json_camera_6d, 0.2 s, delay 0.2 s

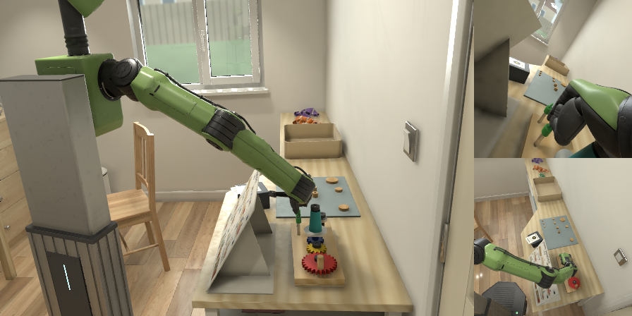R 201 177 1352, 5 79 61, 23 -60 77, 0, tips 21 45 80, 18 47 124, 6 43 75, -10 40 67. Base. Camera 737, -6 -94 -32
{"arm": {"position": [0.201, 0.177, 1.352], "rotation": [-0.972, -0.102, 0.214, 0.231, -0.600, 0.766], "gripper": 0.000, "thumb": [0.021, 0.045, 0.080], "index": [0.018, 0.047, 0.124], "middle": [0.006, 0.043, 0.075], "ring": [-0.010, 0.040, 0.067]}, "base": [0.000, 0.000, 0.000]}

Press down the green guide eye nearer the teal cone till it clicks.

{"arm": {"position": [0.204, 0.188, 1.353], "rotation": [-0.957, -0.121, 0.263, 0.282, -0.598, 0.750], "gripper": 0.000, "thumb": [0.021, 0.045, 0.080], "index": [0.018, 0.048, 0.125], "middle": [0.006, 0.044, 0.075], "ring": [-0.010, 0.040, 0.067]}, "base": [0.000, 0.000, 0.000]}
